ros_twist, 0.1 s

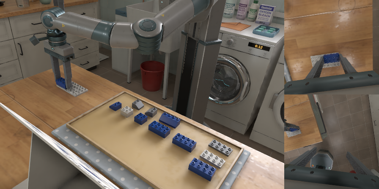R 654 -151 1114, 0 0 -100, 0 -100 0, 128. L 727 180 888, 0 0 -100, 42 -91 0, 63. Base. Camera 847 1099 1390, -40 -75 -53, -89 45 4

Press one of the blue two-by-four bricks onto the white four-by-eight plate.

right_twist: {linear: {x: 0.000, y: 0.000, z: 0.000}, angular: {x: 0.00, y: 0.00, z: 0.00}}
right_gripper: {position: 0.128}
left_twist: {linear: {x: -0.001, y: -0.001, z: 0.010}, angular: {x: 0.00, y: 0.00, z: 0.00}}
left_gripper: {position: 0.050}
cmd_vel: {linear: {x: 0.000, y: 0.000}, angular: {z: 0.00}}
